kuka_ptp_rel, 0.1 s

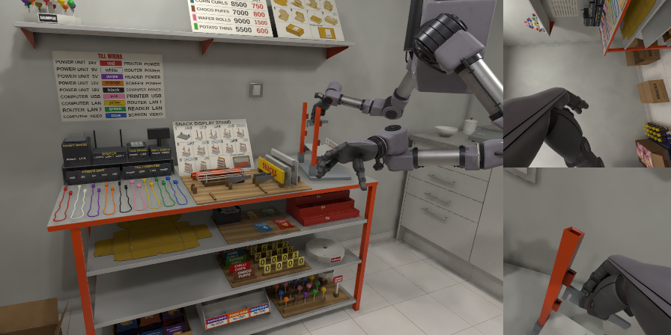R joints 11 39 89 9 -70 66, 531 -590 267, 22 5 -97, 50 -86 7, 0, tips 15 41 124, 21 54 126, 5 53 125, -12 43 56, -28 40 51. L joints -48 11 128 -70 -54 31, 235 435 275, 5 86 -51, -98 -6 -21, 96, tips 15 12 123, 26 -105 124, 5 -106 125, -16 -106 122, -40 -102 103. Torso joints 637. Base. Camera 146 1291 555, 36 -89 -29, -92 -38 2

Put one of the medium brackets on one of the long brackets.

R: PTP_REL {A1 0.00, A2 -0.40, A3 -0.26, A4 -0.32, A5 0.79, A6 -0.67}
R: GRIP(0.5)
